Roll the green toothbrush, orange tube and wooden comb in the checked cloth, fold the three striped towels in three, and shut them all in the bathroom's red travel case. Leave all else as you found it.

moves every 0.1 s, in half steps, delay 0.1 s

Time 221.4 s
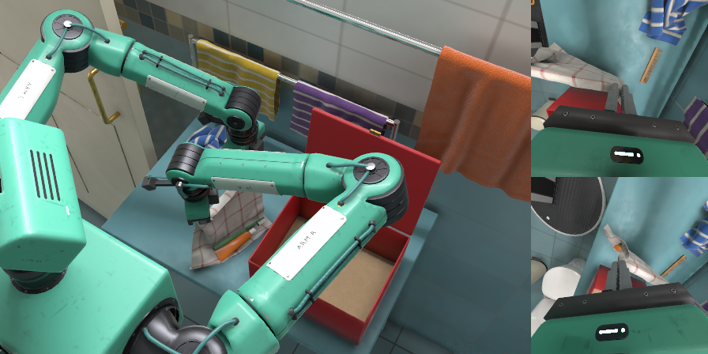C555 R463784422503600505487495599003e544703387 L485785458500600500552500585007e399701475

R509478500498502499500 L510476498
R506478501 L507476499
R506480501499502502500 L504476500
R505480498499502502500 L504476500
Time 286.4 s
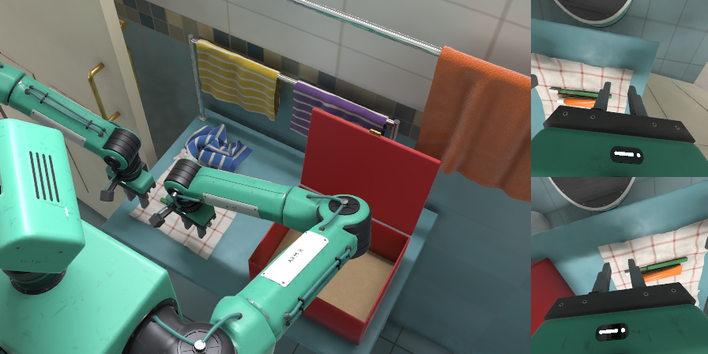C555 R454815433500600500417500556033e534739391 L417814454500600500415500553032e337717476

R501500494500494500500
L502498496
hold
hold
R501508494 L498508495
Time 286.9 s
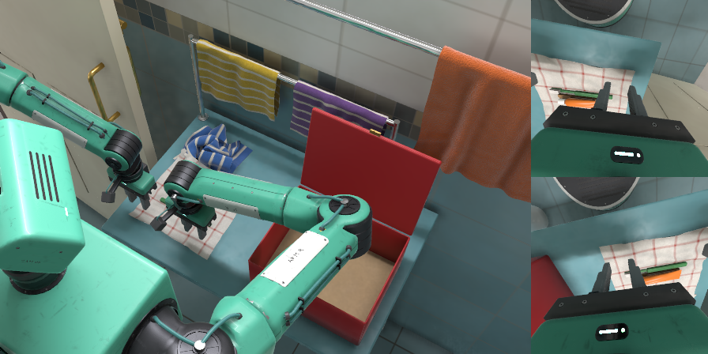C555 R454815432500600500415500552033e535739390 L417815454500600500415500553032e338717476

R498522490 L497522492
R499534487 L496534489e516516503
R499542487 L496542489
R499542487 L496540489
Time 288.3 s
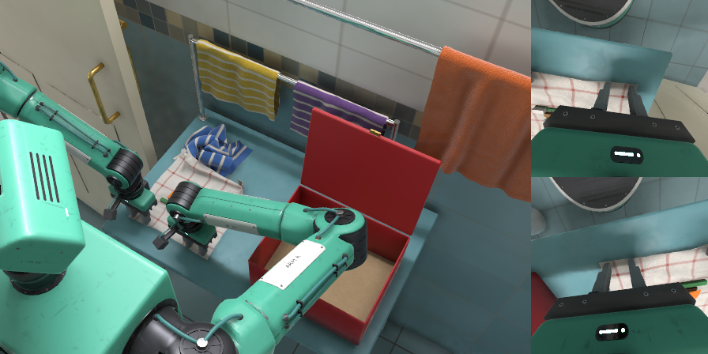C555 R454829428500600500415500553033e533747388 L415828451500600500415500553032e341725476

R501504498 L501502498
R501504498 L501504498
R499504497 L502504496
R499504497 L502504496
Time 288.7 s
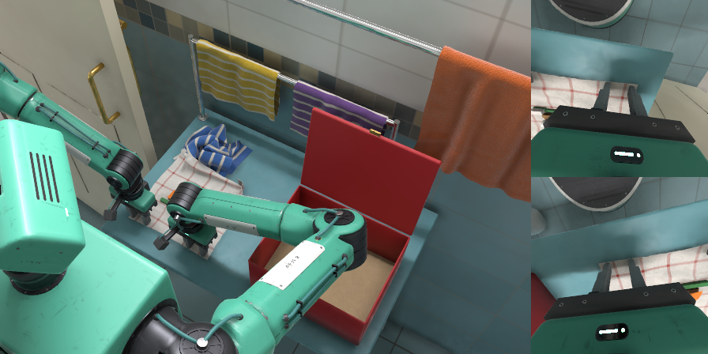C555 R454830428500600500415500553033e533747388 L415829451500600500415500553033e341725476

hold
R499506497500500500496 L501504498499498502496
R498504499 L502504496
R496504500500500500490 L504504495500500500490
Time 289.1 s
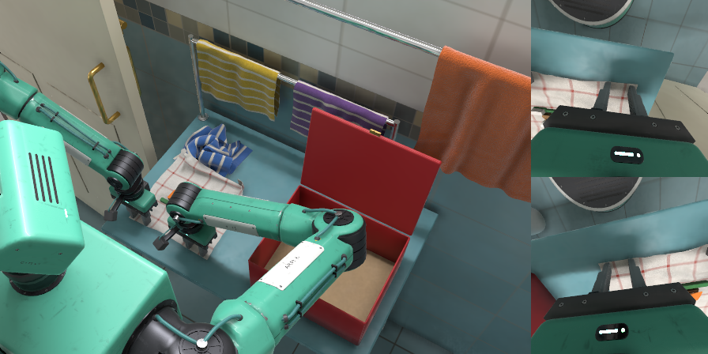C555 R454830428500600500415500553033e533747388 L416829451500600500415500552032e342725476

R496504500 L504504495
R496504500500500500496 L504504495500500500496
R496504500 L505502494
R496504500500500500494 L502504495500500500494
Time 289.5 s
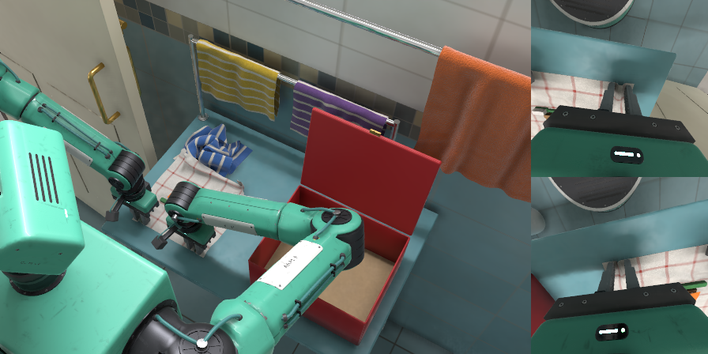C555 R453830428501600500415500553019e532748389 L417829450500600500415500552018e343726476

R496504500 L504504495
R496504500500500500494 L505504494500500500494
R493504501499500502494 L508502493500500500494
R496504500499500502495 L505504494
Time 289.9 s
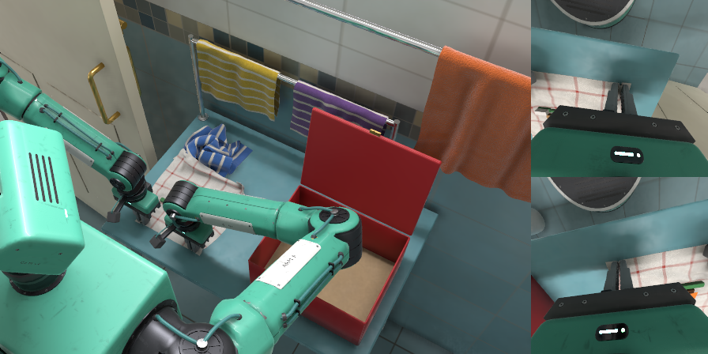C555 R452830429501600500415501553004e531748390 L418829450500600500415500552008e344726477

hold
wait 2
L502502496
R499502497
hold
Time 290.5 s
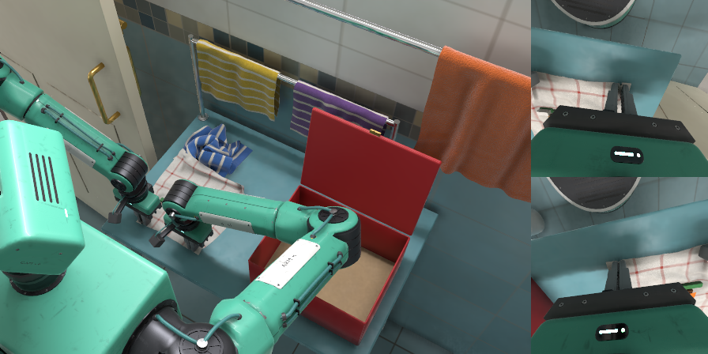C555 R451830429500600500415500552002e531748390 L418829449500600500415500552008e344726477

L499502497
hold
R497500497 L499500497
R496496494502502501500 L498496495
R494492489 L495492491499500502500
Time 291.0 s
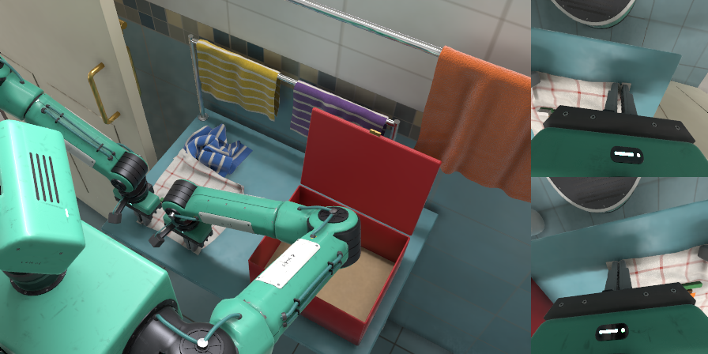C555 R451830429500600500415500553002e531748390 L418829449500600500415500552008e344726477

R490492482 L491492485
R488494479 L489494480
R485498476 L487496475
R484498473 L486498472
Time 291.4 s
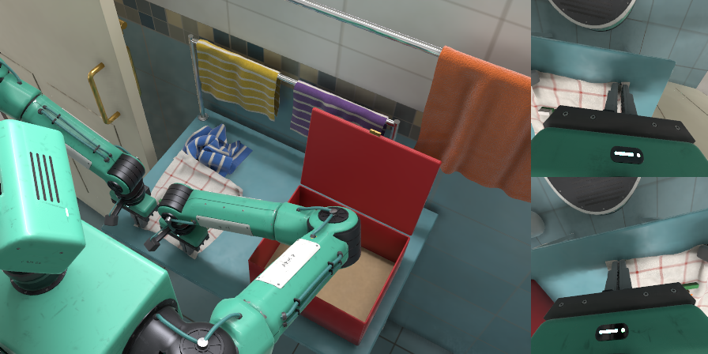C555 R448829426500600500415500553002e531748390 L416828446500600500415500552008e343726477

R485498471 L484498473
R487498475 L485498476
R489498480 L488498477
R493498486 L492498483
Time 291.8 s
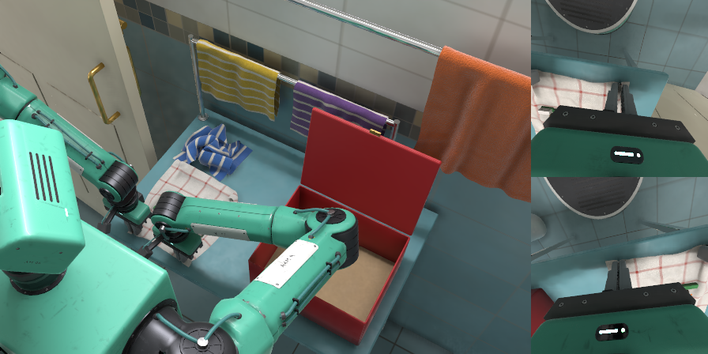C555 R445829421500600500415500553002e530749390 L413828441500600500415500552008e341728476

R497496492 L497496492
R501492498497500503500 L501492498497500503500
R503488503494500504500 L503488503494500504500e511482505
R506482507491500505500 L506482507491500505500e511480505
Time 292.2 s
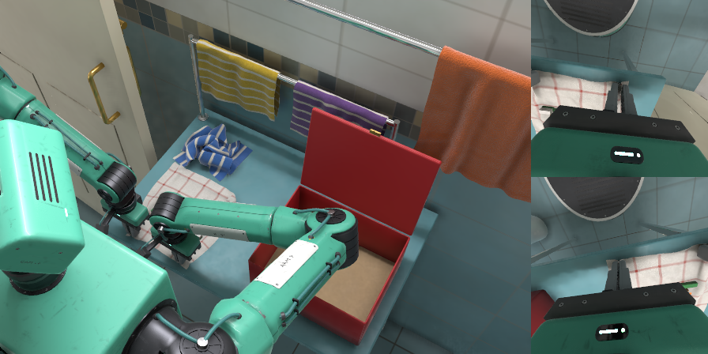C555 R445828420499600499415500553002e530749390 L412827440498600498415500552008e340728476

R508478510490500507500 L509478509489500506500
R510478511488500508500 L510476511488500508500
R510478511488500508500 L511476514490500508500
R509480513490500507500 L510482511490500507500
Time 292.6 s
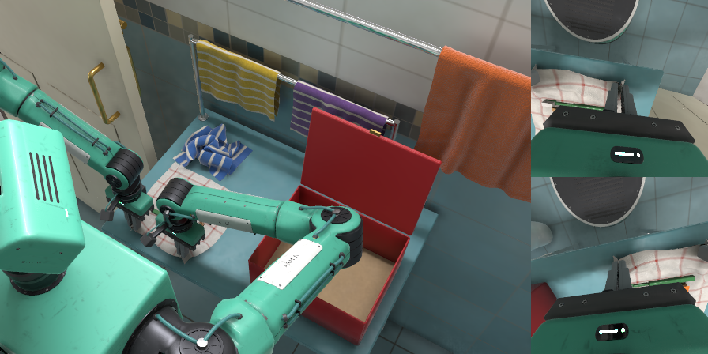C555 R446824422494599490415500553002e532747390 L414823442494599490415500552008e342723477

R508486510493500506500 L507486510493500506500
R505490504 L505490504
L502494501497500501500
R501498498 L501498498
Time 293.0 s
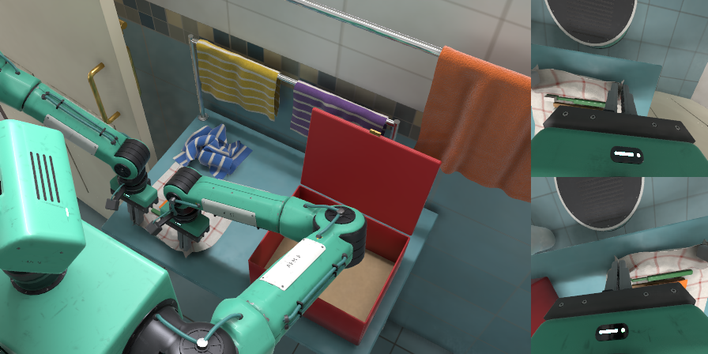C555 R448821425490599486415499553002e533746389 L416820445491598485415500552008e344721477

hold
hold
hold
R503494499495500502500 L500494500499500502500
R506490501491498505500 L500488504494500504500
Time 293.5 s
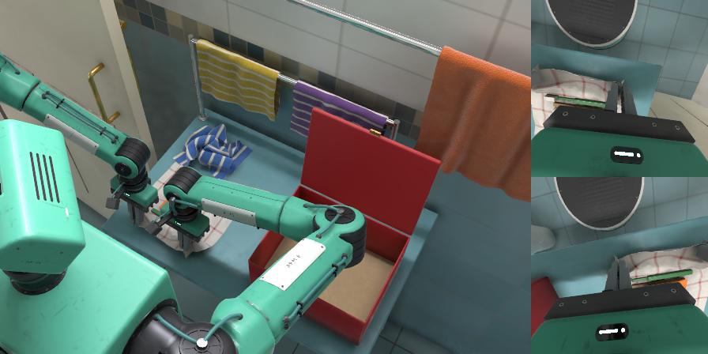C555 R448821425491599486415499553002e533746389 L416820445490598485415500552008e344722477

R512486503489498506500 L501484512490500507500
R516484507486500507500 L502484514490500508500
R515484511485500509500 L505486513487502509500
R515488511485500509500 L505488513487500509500
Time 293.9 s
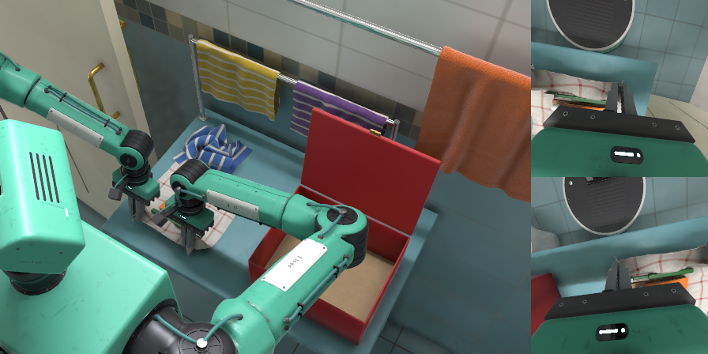C555 R450819426487597478415500552002e534746389 L416818447486597479415500552008e344720478

R514490513487500509500 L507488514487500509500e522494505
R514490513487500509500 L508490517488500508500e524498504
R516492514486500507500 L510492518486500507500e524500504
R515494516486500507500 L510492518485500509500e524504504
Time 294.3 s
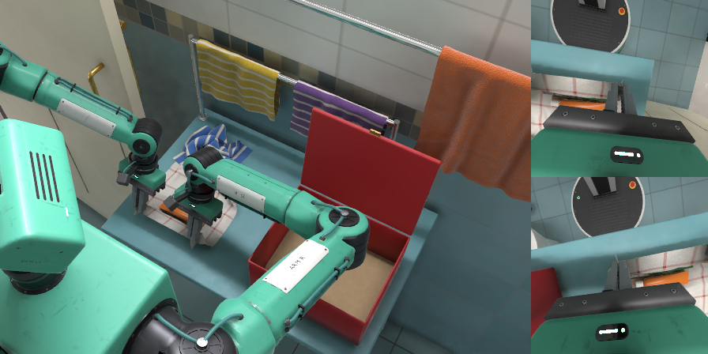C555 R453817429480592467415500552002e534746388 L417816451480593469415499553008e348719478

R513496515488500508500 L508494517490500508500
R512496512490500507500 L507496514492500507500
R510498507494500504500 L507498510493500506500
R507498503496500500500 L504498506494500504500
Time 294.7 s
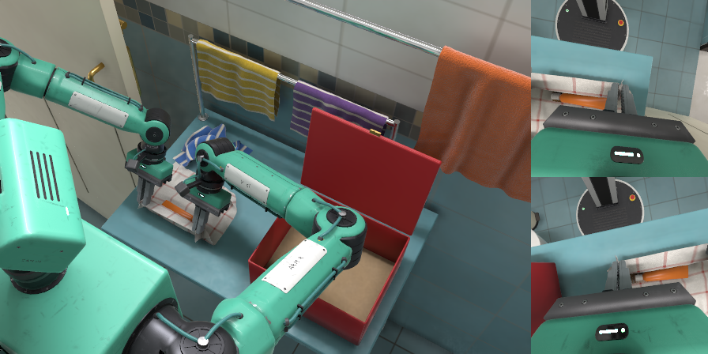C555 R455816433474588459415500553002e532747389 L419814455476589460415500553008e352720479

hold
R503498499 L497498501
R503500497500500500500
R503500497
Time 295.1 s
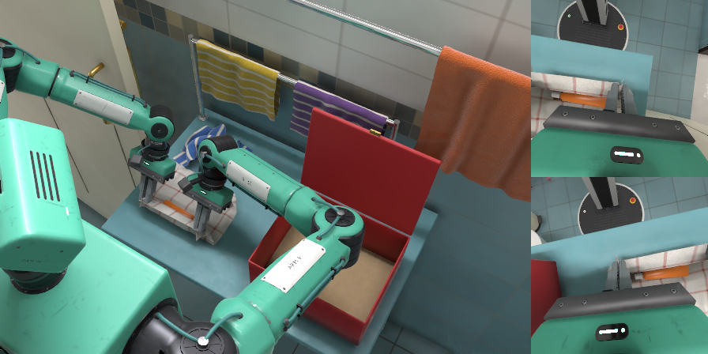C555 R456815434474587457415500553002e531748390 L420814456475587457415501552008e353721479

hold
hold
R504498500496498500500 L501500503498500505500
R507498503492498503500 L502500505492500507500
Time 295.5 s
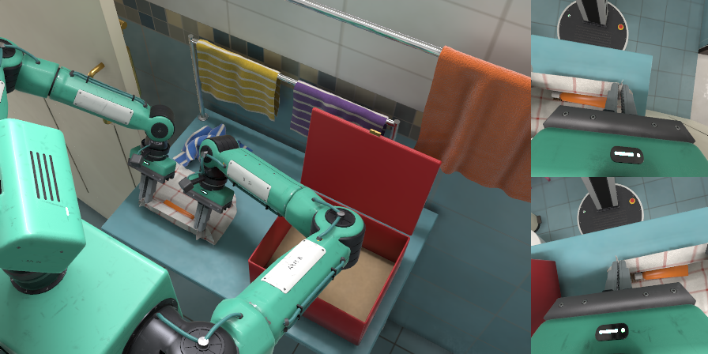C555 R456816434473586457415499553002e531748389 L420814456475587458415501552008e354721479

R510500507486500507500 L505500509489502510500
R511502509483500508500 L508502510485502513500
R510502511483500508500 L508504512483500512500
R511502514482500510500 L508504512483500512500
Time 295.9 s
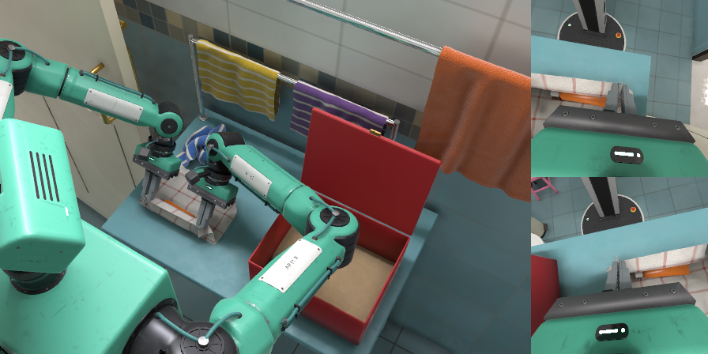C555 R457816436469580449415500552002e528750391 L422815458469581450415499553008e359723480

R511502514482498510500 L508504512483500512500
R512504512482498510500 L509504515483500512500
R511506514482500510500 L510506516482500511500
R511508514482500510500 L510508516482500511500
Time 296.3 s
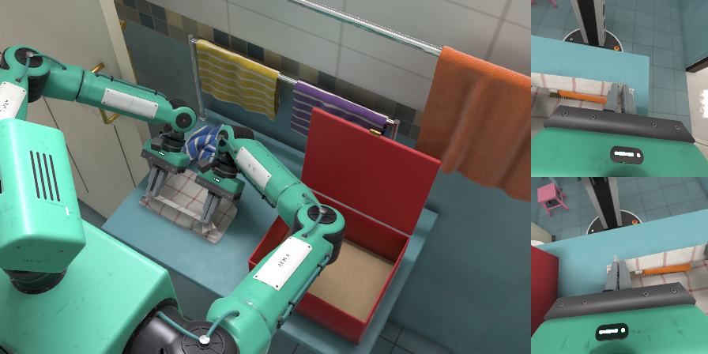C555 R460816440463570439415500552002e522752394 L424816462462571440415499552008e367728479

R511510514485500509500 L509508515485502513500
R510508511486500507500 L508508512489502510500
R508506506489500506500 L506506507490500507500
R505504502494500504500 L503504503493500506500e527512494
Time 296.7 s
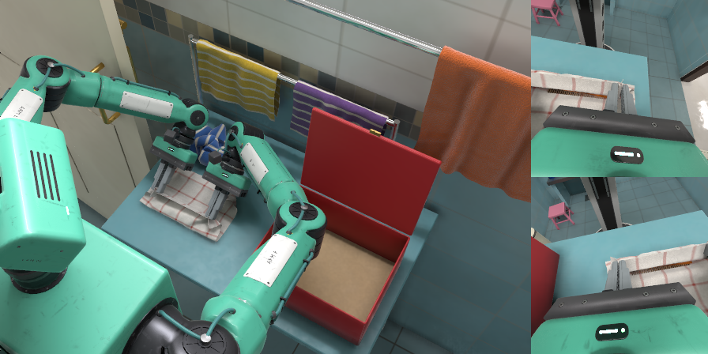C555 R462818444458559431415501553002e513755397 L426818465457559432415499553008e375734478

hold
R503498497500498500500
hold
R500498496
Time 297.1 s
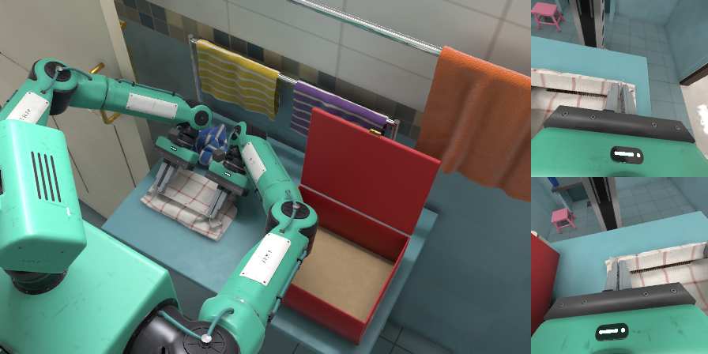C555 R463819445457556429415500552002e510756398 L427818466456556430415499553008e378736478

hold
hold
hold
hold
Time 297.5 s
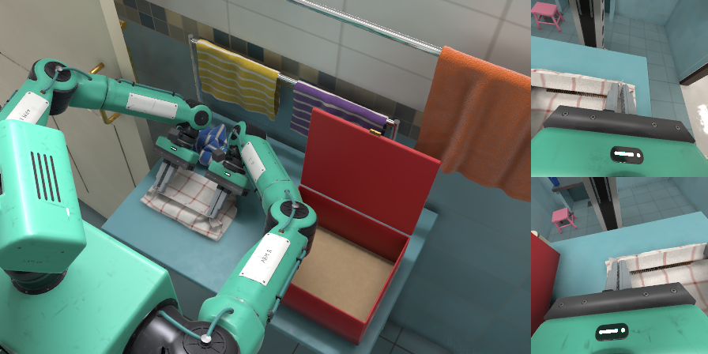C555 R462819445457556429415500552002e510756398 L427818466456556430415499553008e378736477

hold
hold
hold
hold
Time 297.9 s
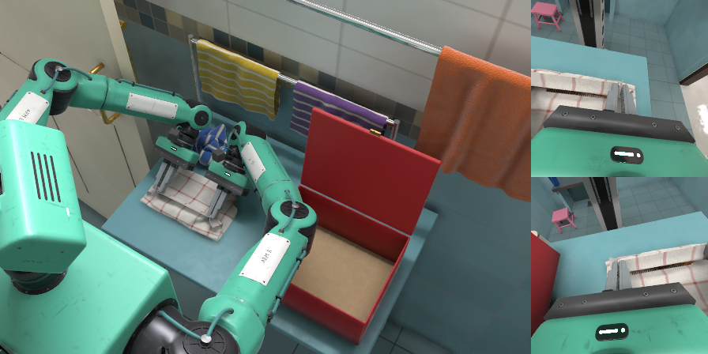C555 R462819445457556429415500552002e510756398 L427818466456556430415499553008e378736477

hold
hold
hold
hold
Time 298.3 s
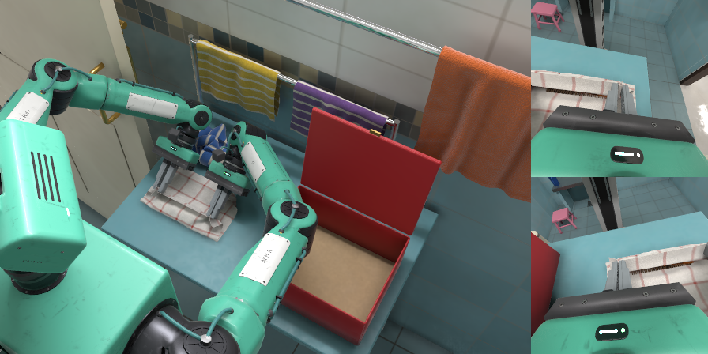C555 R462819445457556429415500552002e510756398 L427819466456556430415499553008e378736477

R503500503497500501518 L504498506498500499513
R508498512497502503526 L509496515496500498520
R516490527503502499500 L518488528501500498500
R527482538509500495500 L528482541509500495500
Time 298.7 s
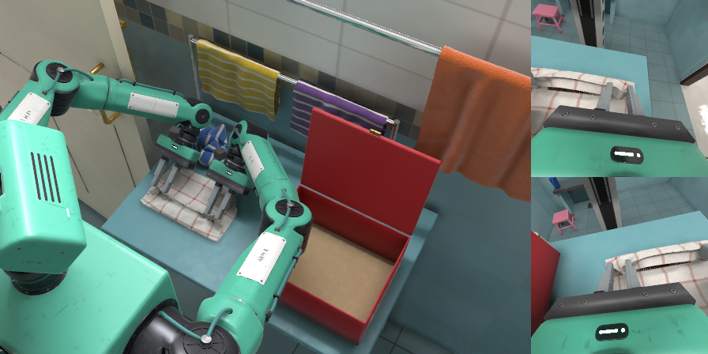C555 R463819446456555429415500553028e506756400 L427818468456555429415500553028e380736477

R528476541515498491500 L529476544516500490500
R527474538521500488504 L526474540521500488504e506470505
R522478530524500485500 L521478531524500487500e501464507
R520484524524500485500 L517482525524500485500
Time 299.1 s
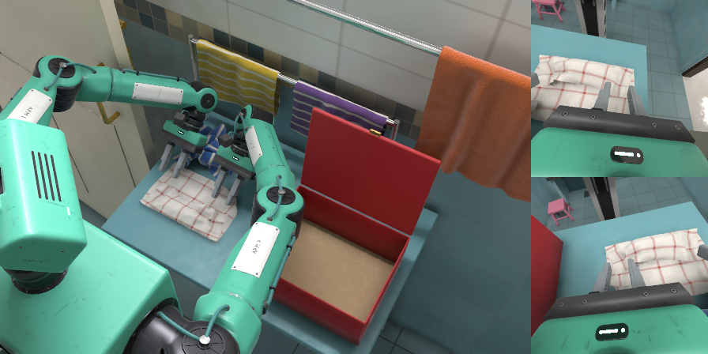C555 R469815456460564435415500553032e504749403 L433814477460565435415500552032e382732478

R515486520527500484500 L513486524527500484500
R513486519528500482500 L511488525530500483500
R512488517528500482500 L509490519528500482500
R509492513529500485503 L509492515528500482503
